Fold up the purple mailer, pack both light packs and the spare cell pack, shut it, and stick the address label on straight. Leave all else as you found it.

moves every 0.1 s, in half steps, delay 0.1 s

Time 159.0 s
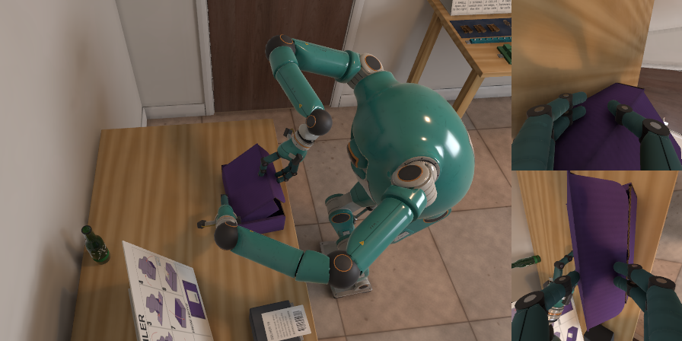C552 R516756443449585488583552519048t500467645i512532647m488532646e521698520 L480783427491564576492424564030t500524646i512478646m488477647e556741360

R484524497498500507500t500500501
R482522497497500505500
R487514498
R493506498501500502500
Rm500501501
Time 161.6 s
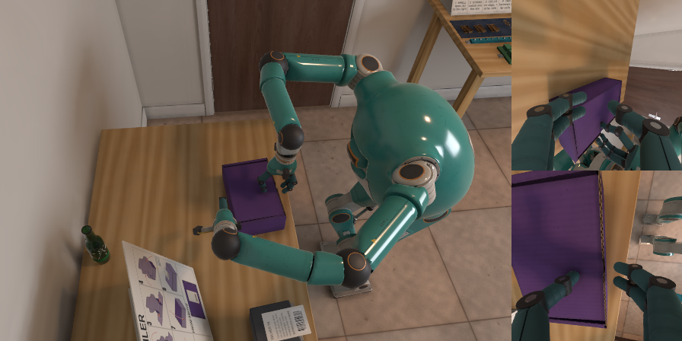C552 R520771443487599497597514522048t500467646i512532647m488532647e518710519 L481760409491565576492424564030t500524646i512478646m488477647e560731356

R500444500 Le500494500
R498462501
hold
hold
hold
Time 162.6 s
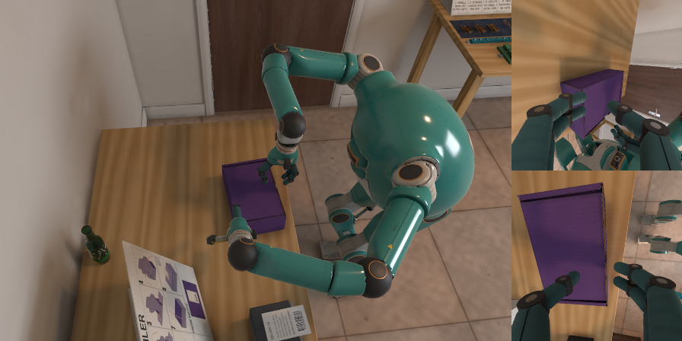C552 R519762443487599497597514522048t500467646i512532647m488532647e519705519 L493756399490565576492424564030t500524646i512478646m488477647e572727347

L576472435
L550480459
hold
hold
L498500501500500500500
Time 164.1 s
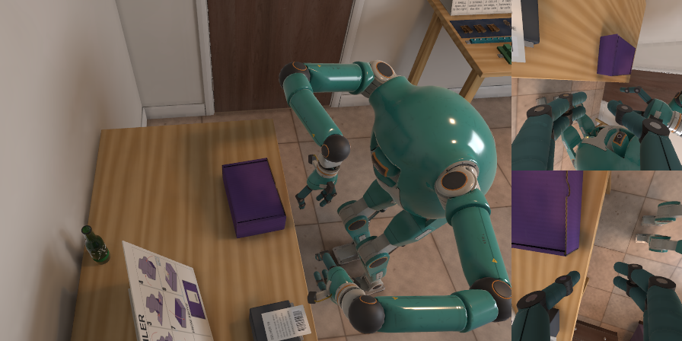C552 R550762419487599495590514542048t500467646i512532647m488532647e534705492 L552750361475564572479423561030t500524646i512478646m488477647e640721334

hold
hold
hold
L502500499
hold
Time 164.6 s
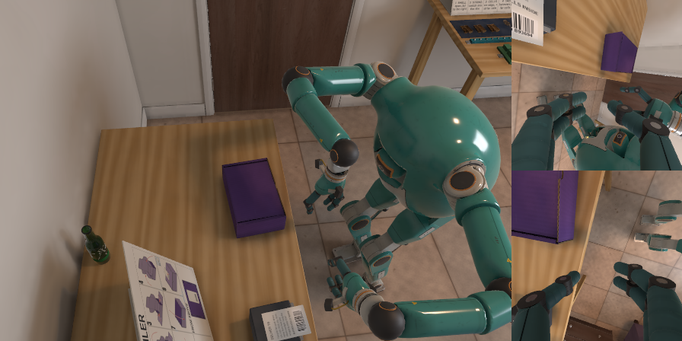C552 R551762418488599494589514543048t500467646i512532647m488532647e534705492 L554750360474564572478423561030t500524646i512478646m488477647e641721334

hold
hold
L495512491491478492500
L492522482485454486500
L491526480482444483500
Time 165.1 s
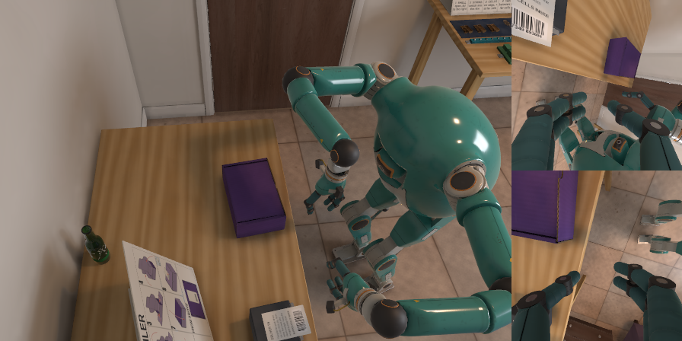C552 R552762418488599494589514543048t500467646i512532647m488532647e534705492 L553753358466570563464428560030t500524646i512478646m488477647e645719334

L491526480482446483500
L489528478483446487500
L489528478484444490500
L491528480490444495500
L491528480494444500500
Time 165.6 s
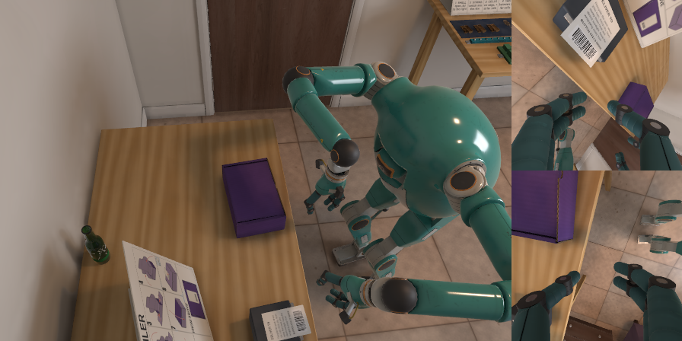C552 R552762418488599494589514543048t500467646i512532647m488532647e534705492 L550760352450581530430441541030t500524646i512478646m488477647e654714335

L491530478498444507500
L490530476500444513500
L491528478501446516500
L491528480502448520500
L492528482503450522500
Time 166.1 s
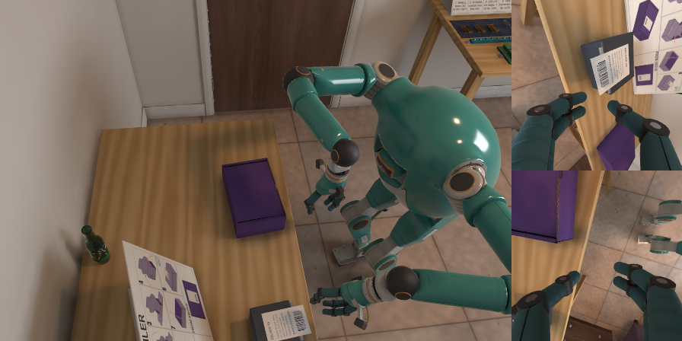C552 R552762418488599494589514543048t500467646i512532647m488532647e534705492 L547767346434575503426434508030t500524646i512478646m488477647e659712336

L492526482503452522500
L491518486502462518500
L495508491501480510500
hold
hold
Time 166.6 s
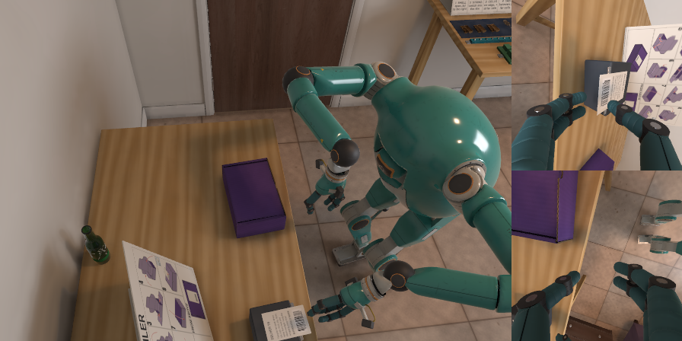C552 R552762418488599494589514543048t500467646i512532647m488532647e534705492 L545771342425564483437423486030t500524646i512478646m488477647e659714336

hold
hold
hold
L497498499
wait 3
L482510495500502500500
L463518491500504500500t500495500i500504500m500505500
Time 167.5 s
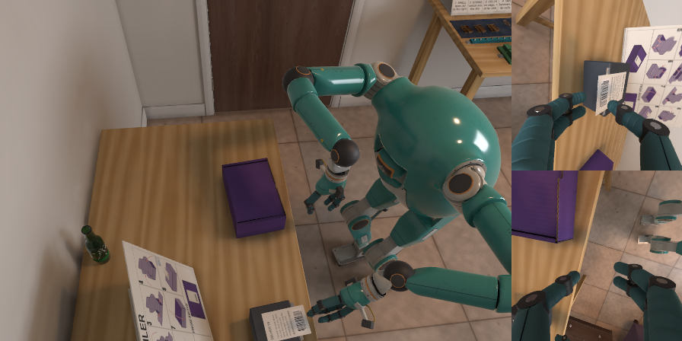C552 R552762418487599494589514543048t500467646i512532647m488532647e534705492 L545771342425564483437423486030t500524646i512478646m488477647e657715335

L460518492t500497499i500502500m500503499
L464510493t500494498i500504499m500505499
L480504496t500499500i500501500m500501500
Lt500496499i500502499m500503499
Lt500500501i500501501m500501501
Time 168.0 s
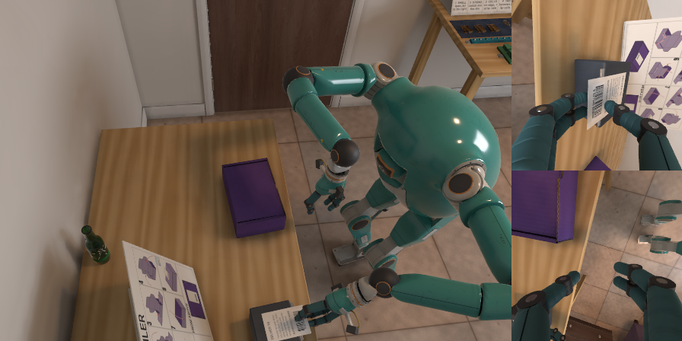C552 R552762418487599494589514543048t500467646i512532647m488532647e534705492 L536774340425564484437423487021t500519645i512481646m488481646e651720334

Lt500499500i500501500m500502500
L500500500t500499501i500502501
Lt500496500i500505500m500505500
hold
Lt500495500i500505500m500504500
Lt500496500i500505500m500505500
Lt500496500i500505500m500505500
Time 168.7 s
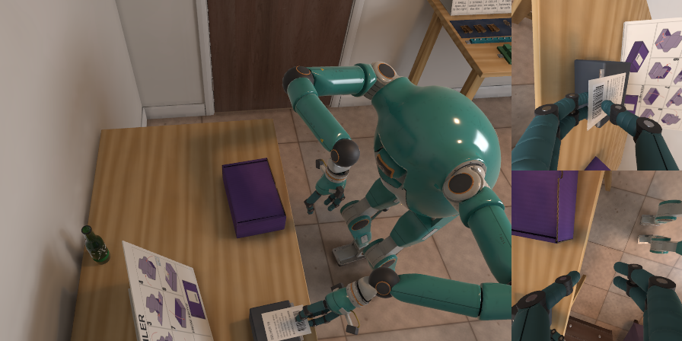C552 R552762418487599494589514543048t500467646i512532647m488532647e534705492 L536774340425564484437423487012t500515645i512486647m488486646e651720334

Lt500496500i500505500m500505500
Lt500496500i500505500m500505500
Lt500496500i500505500m500505500
Lt500501500i500501500m500501500
Lt500497498i500502498m500502498
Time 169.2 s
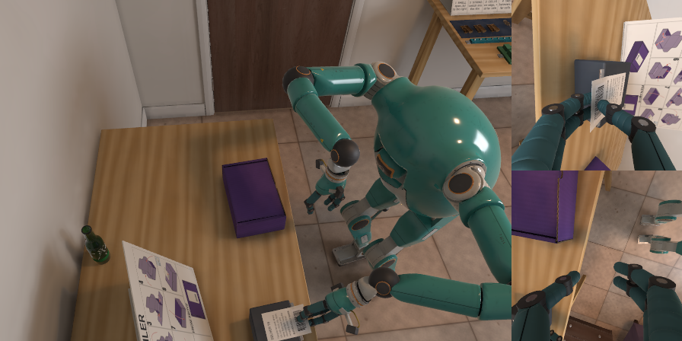C552 R552762418487599494589514543048t500467646i512532647m488532647e534705492 L536774340425564484437423487000t500509645i512492647m488492647e651720334

Lt500494497i500504498m500504498
Lt500493497i500504498m500504498
hold
Li500504498m500504498
hold
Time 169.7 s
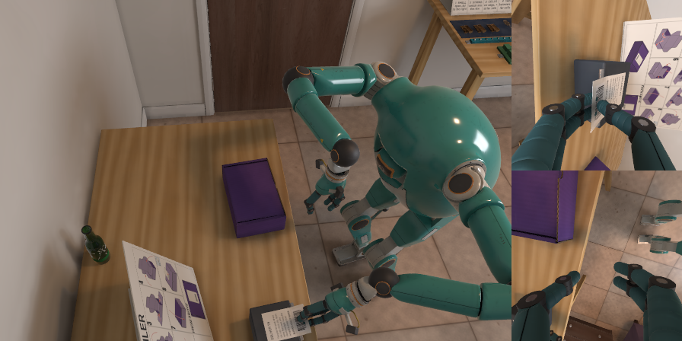C552 R552762418487599494589514543048t500467646i512532647m488532647e534705492 L536774340425564484437423487000t500509645i512493646m488493646e651720334

R482498514499502498500t500509500i500492500m500491500 L500482500
R449498538501504496500t500513500i500488500m500488500 L502450499
R426496556503506495500t500513500i500488500m500487500 L503426501
R419496562503508495500t500507500i500488500m500489500 L501416502i500503499
R419496560502508493500t500506500i500495500m500494500e482504569 L501416502
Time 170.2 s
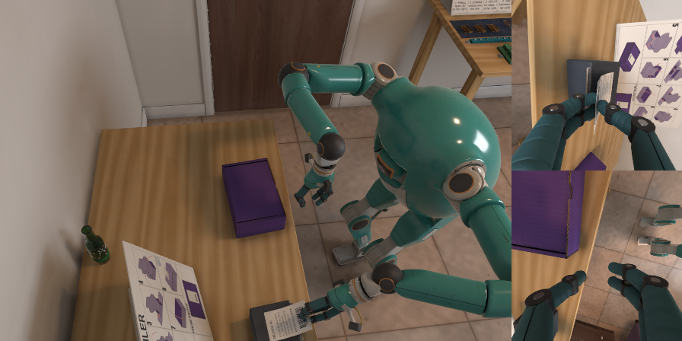C552 R540761427490599496591511540024t500479646i512521647m488520647e529708504 L536763340425564484437423487000t500508644i512494646m488494646e653716334

R418496558502506493500i500495500m500496500 L500412500t500494498
R420496558503506495500t500507498i500497499m500496499 L497428505500502500500e499480504
R420496559503508495500t500501500i500497500m500499500 L496464514
R420496559503508495500 L489490537500500500500
R420496558503506495500t500499500 L481500569
